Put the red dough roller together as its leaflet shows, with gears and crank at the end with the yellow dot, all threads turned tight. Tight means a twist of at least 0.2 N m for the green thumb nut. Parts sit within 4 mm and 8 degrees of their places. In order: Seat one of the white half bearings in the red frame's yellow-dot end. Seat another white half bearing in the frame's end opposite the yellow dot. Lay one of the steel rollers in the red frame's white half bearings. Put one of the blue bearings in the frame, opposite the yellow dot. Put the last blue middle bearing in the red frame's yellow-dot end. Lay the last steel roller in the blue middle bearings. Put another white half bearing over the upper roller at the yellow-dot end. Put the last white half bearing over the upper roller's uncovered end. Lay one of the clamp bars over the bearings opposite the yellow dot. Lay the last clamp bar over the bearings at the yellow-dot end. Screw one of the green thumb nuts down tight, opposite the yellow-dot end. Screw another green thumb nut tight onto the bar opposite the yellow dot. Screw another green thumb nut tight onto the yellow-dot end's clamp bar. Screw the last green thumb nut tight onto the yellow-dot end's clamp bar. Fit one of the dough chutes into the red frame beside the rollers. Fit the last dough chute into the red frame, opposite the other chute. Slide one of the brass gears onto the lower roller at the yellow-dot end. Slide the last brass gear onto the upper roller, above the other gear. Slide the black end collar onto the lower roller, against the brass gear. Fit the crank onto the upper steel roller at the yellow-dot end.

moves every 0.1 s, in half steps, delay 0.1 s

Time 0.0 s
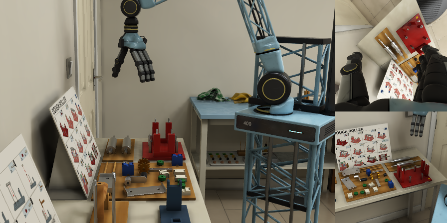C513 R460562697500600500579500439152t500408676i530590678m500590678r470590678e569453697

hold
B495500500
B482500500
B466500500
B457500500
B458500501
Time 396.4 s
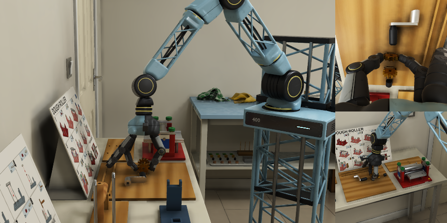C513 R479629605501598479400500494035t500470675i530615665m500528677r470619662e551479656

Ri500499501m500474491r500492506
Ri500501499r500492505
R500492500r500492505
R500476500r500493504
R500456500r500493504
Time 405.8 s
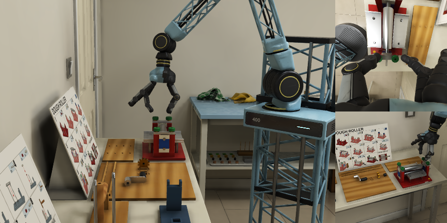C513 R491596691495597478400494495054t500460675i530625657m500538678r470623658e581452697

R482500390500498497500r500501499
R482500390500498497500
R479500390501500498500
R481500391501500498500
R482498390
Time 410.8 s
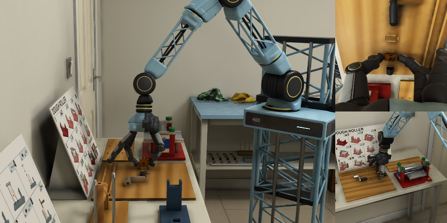C513 R478630617501598480400500496035t500469675i530617664m500527677r470616664e551477660

Ri500492505r500492505
Ri500492505r500492505
R500492500i500492504r500492505
R500478500i500492504r500492505
R500456500i500493503r500492504
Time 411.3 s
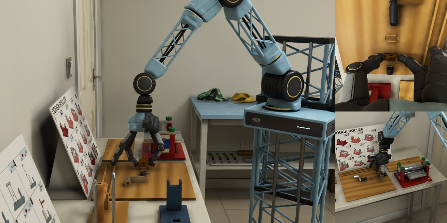C513 R478629617501598480400500496035t500469675i530604672m500527678r470604672e552477660

R500438500i500493503
R500418500
R502406501r500498501
R503402509
R503410524500500497500
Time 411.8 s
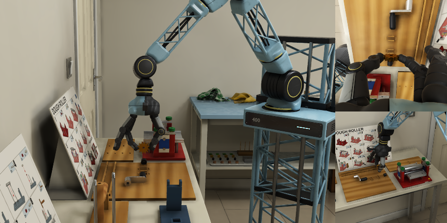C513 R478615617500598479400499496035t500469675i530595676m500527678r470596676e560469663

R505428545501500496500
R508448566502500494500
R512466584501500491500
R513482600501500488500
R513494607501500488500
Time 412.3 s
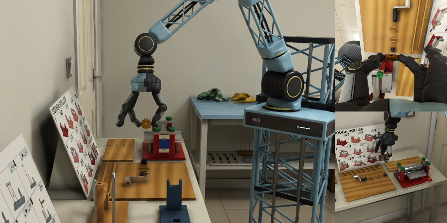C513 R480595630504598480400503496035t500469675i530595676m500527678r470595676e569462673

R515498608502500487500
R516498606502500487500
R513498607501500488500
R515498608501500488500
R515498608501500488500
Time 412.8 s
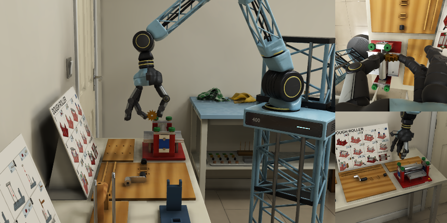C513 R484594658513597480401513496035t500469675i530595676m500527678r470595676e569459683

R513498607502500490500
R513498607504498488500
R515498608502500487500
R513500607501500488500
R514504605502500490500
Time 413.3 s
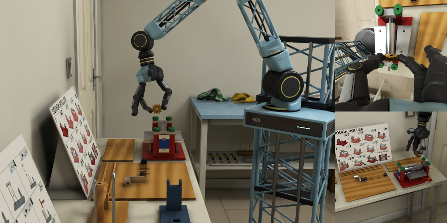C513 R488593684522596481402522496035t500470675i530595676m500527678r470595676e566460691

R513512600502500490500
R512528584501500491500
R509550567
R508564545501500496500
R506572523
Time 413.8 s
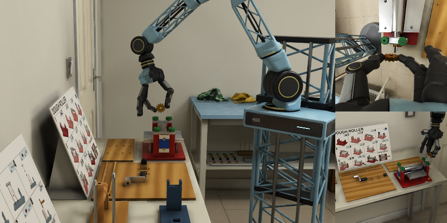C513 R491599710530593481405530496035t500470675i530595676m500527678r470595676e559463698

R500566510
R499552502
R500532500
R500518500
R501508498
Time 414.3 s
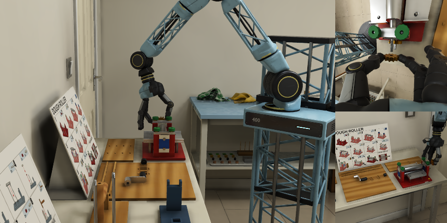C513 R492614714532593481405532496035t500470675i530595676m500527678r470595676e549469699

R501502496
R502500494
hold
hold
R500498500
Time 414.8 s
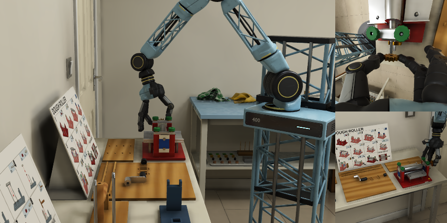C513 R492615713531593481405531496035t500470675i530595676m500527678r470595676e549470699

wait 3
R500500500
R501500498
R500502497500500503500
hold
R502500497499498502500
R502500494
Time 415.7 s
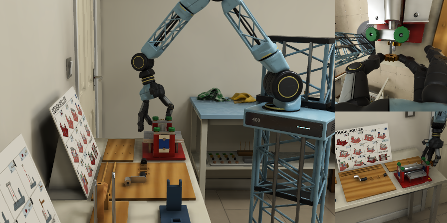C513 R492616712530594482405530496035t500470675i530595676m500527678r470595676e549469698

R500500490
R501498488
R501498488
R500498490
R500500490
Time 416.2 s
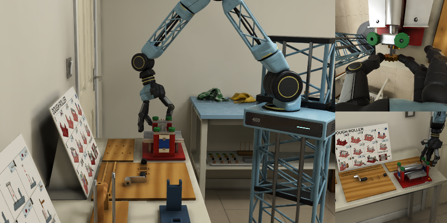C513 R492616710530593481405530495035t500470675i530595676m500527678r470595676e550469698

R501500491
R501500491
R500500490
R500500490
R501498488
